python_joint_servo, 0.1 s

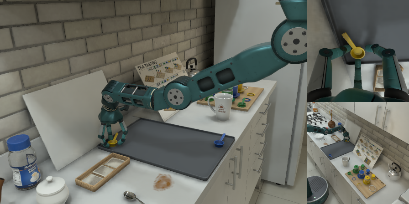R joints 12 55 37 -27 -61 -133, 682 -165 22, 3 2 -100, -63 78 -1, 42, tips 0 -29 152, 26 15 153, -26 15 153. Torso joints 722. Base. Camera 211 726 539, 29 -90 -34, -96 -29 -5
arm.servo_j([0.203, 0.955, 0.652, -0.465, -1.060, -2.328])
arm.gripper.move(0.042)
arm.move_thumb(0.000, -0.029, 0.152)
arm.move_index(0.026, 0.015, 0.153)
arm.move_middle(-0.026, 0.015, 0.153)
torso.move(0.722)
base.move(0.000, 0.000, 0.000)

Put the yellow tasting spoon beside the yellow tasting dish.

arm.gripper.move(0.021)
arm.move_thumb(0.000, -0.023, 0.152)
arm.move_index(0.020, 0.011, 0.153)
arm.move_middle(-0.020, 0.011, 0.153)
